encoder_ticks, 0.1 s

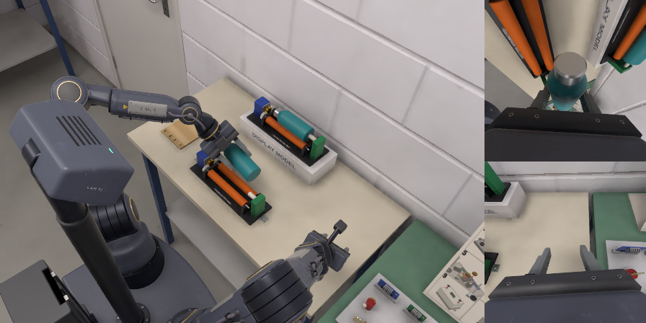R joints -5 18 -7 125 24 -7 134, 508 -197 118, 69 16 -70, 22 -98 0, 58. L joints 69 35 81 113 149 -39 97, 465 170 168, 37 -57 -73, 87 -6 49, 55. Torso joints 504. Base. Camera -47 -468 1176, 40 49 -78, 78 -63 1
1986,2247,1965,3467,2316,1971,3577,58,2834,2444,2974,3338,3745,1608,3147,55,504,0,0,2048

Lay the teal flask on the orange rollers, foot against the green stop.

1992,2250,1970,3467,2313,1968,3579,58,2857,2547,2957,3345,3684,1565,3229,44,505,0,0,2048
